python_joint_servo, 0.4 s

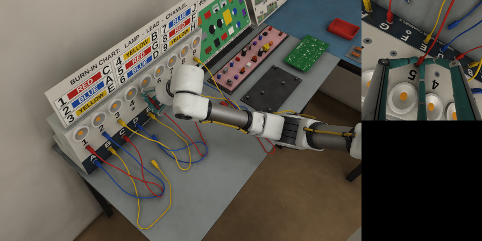R joints 35 21 -33 100 12 -90 -49, 721 -212 153, 59 -8 -80, 14 99 1, 7, tips 0 -15 199, 5 4 197, -5 4 197. Torso joints 451. Base. Camera 265 264 957, 32 -48 -82, -82 -57 1
arm.servo_j([0.609, 0.366, -0.577, 1.751, 0.216, -1.564, -0.852])
arm.gripper.move(0.007)
arm.move_thumb(0.000, -0.015, 0.199)
arm.move_index(0.005, 0.004, 0.197)
arm.move_middle(-0.005, 0.004, 0.197)
torso.move(0.451)
base.move(0.000, 0.000, 0.000)

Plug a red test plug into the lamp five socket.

arm.servo_j([0.568, 0.379, -0.595, 1.752, 0.126, -1.431, -0.826])
arm.gripper.move(0.034)
arm.move_thumb(0.000, 0.022, 0.182)
arm.move_index(-0.014, -0.022, 0.182)
arm.move_middle(0.011, -0.021, 0.185)
